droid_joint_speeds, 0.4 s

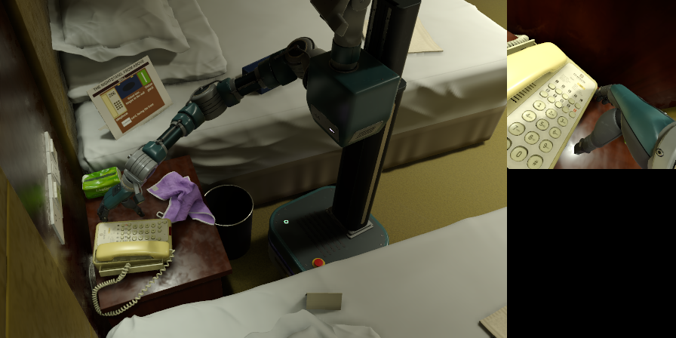R joints 56 29 -61 65 33 -65 53, 703 -188 33, -6 2 -100, 95 -30 -6, 96, tips 15 -10 123, 23 105 124, 4 104 125, -12 104 122, -28 103 103. Torso joints 442. Base. Camera 791 814 1212, -34 -60 -72, -87 49 -1

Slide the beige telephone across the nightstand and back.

[0.00, 0.00, 0.00, 0.01, 0.00, 0.00, 0.00, 0.00, 0.000, 0.000, 0.000, -0.005, -0.020, 0.007, 0.000, 0.000, 0.000, 0.000, 0.000, 0.000, 0.000, 0.000, 0.000, 0.000, 0.000, 0.000, 0.000]
